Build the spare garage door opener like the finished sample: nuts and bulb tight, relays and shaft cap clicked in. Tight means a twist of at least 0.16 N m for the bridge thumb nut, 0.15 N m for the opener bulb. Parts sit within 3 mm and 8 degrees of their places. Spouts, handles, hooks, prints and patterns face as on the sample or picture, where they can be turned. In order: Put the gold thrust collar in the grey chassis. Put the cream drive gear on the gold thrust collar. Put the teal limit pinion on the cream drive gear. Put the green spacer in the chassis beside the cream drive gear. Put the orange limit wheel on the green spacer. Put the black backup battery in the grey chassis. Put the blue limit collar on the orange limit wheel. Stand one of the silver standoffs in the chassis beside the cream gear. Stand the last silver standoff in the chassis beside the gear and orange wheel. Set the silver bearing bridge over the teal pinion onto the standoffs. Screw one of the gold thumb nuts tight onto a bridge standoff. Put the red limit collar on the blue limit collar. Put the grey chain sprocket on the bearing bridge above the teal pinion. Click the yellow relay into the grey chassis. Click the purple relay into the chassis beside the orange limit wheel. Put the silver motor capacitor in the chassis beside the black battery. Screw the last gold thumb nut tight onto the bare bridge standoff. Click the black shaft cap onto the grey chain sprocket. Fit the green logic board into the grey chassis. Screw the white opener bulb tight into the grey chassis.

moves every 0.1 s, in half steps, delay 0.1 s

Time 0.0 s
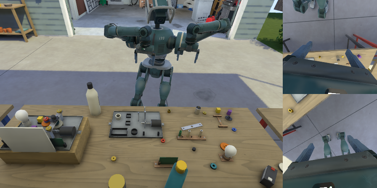C538 R509629493500600500405500531110e448587535 L583627496500600500595500469110e648574534

hold
R488496503497500500500
R471490508494500501500
R446482516490498503500
R423476524486498505500
R408472527481498505500
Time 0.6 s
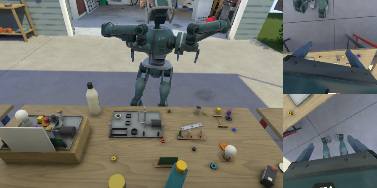C538 R500626495498600494405500530110e442587539 L583627496500600500595500469110e648574534

R402470527479498507500
R401468529481498505500
R401468529482498506500e433504582
R399468528481498505500e439508587
R399468528481498505500e445516586
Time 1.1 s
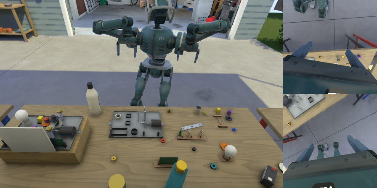C538 R474618503494597476404501528110e423587558 L583626496500600500595500469110e648574534

R399468528481498505500e452524584
R401468529481498508500e458526586
R402468527481498508500e465528584
R402466527481498505500e470532583
R401466529481498505500e476536583
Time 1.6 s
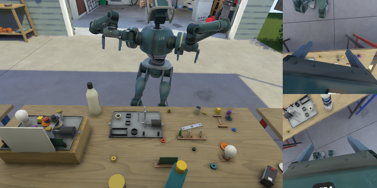C538 R448609510490590458403501526110e410593581 L583626496500600500595500469110e648574534

R401466529479498507500e482538578
R401466529479498507500e488538574
R399468528481498505500e493534571
R399466528481498505500
R399466528479498507500
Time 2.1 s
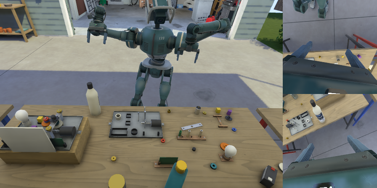C538 R421600518487581442403501523110e406603602 L583626496500600500595500469110e648574534

R405468527479498507500
R409468525482500506500
R423472524486500505500
R444480517489500504500
R468490508493500502500
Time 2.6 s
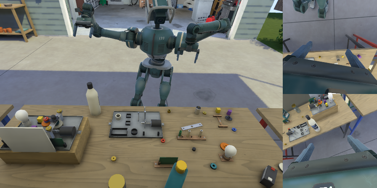C538 R398592525485570430402500522110e406610613 L583627496500600500595500469110e648574534

R488496503
hold
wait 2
L501500498500498500500
L504498498499496502500
L508496496500492503500
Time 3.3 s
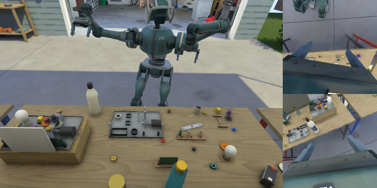C538 R395591526484568429402500522110e406611615 L583627496500600500595500469110e648574534

L514496495499488504500
L516496492499482504500e514510514
L519494492499478507500e515510520
L523492490500474510500e520518520
L527494491500472510500e524526519
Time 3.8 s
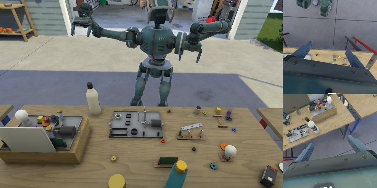C538 R395591526484568429402500522110e406611615 L586625495496600499598504482110e651577536

L529496489501470511500e524530519
L529498489503468512500e525534520
L530498491505466514500e526538518
L529500489505464517500e526544515
L526504490506462518500e523548513
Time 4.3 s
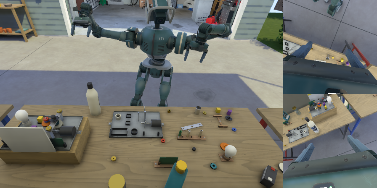C538 R395591526484568429402500522110e406611615 L594624492485599498598515511110e658586541

L521508489509464517500e521550509
L519508489511466519500
L513512487515466520500
L505514487516468518500e510556487
L498514486518470516500e506560479
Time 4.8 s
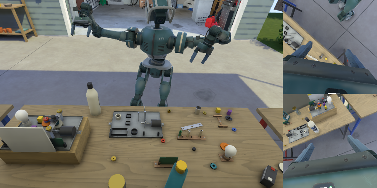C538 R395591526484568429402500522110e406611615 L599626489468595499585529544110e663600543

L491514485518472516500e501558473
L484516485520474516500e498550468
L475514483521478512500
L468512482521480509500e484544452
Re502498501 L462508483522482504500e480530451
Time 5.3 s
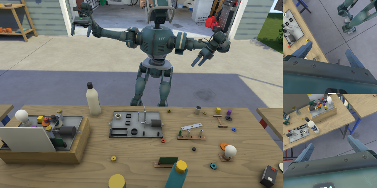C538 R395591526484568429402500522110e406611615 L596630485454589506566530569110e663614535

Re500500500 L460504484520484500500e475518447
Re501500498 L455500483518484496500e472510445
Re501500498 L454500484518484494500e469504445
Re501500498 L454496484517484491500e466492446
Re501500498 L454494484515484487500e464482449
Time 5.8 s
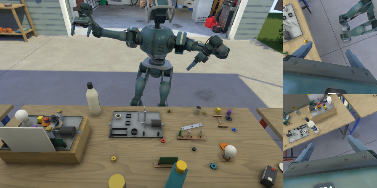C538 R395591526484568429402500522110e406611615 L586632481452587514555517582110e656619521

Re501500498 L457492484512482481500e463474453
L461488485509482479500e464466459
L466486488506482479500e464460464
L469484488503480477500e466462468
L474484487500478477500e465458473
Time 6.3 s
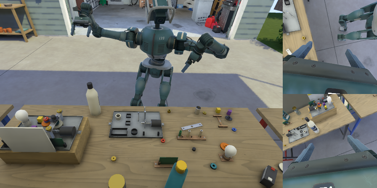C538 R395591526484568429402500522110e406611614 L574629477465592518541498591110e646612509

L480484487500478477500e469452481
L484482488497478478500e470450487
L487480487494478478500e472450491
L491480488493478479500e475452496
L496480489494480482500e478458498
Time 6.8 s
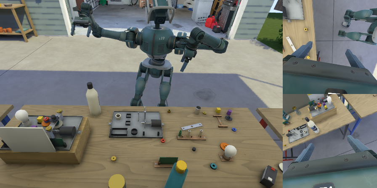C538 R395591526484568429402500522110e406611614 L569624473482598511521492598110e638599504

L497482490492482484500e482462501
L499482492491482485500e483464502
L501484493493484487500e486470505
L502486494495486491500e489474504
L502488494496490492500e492480504
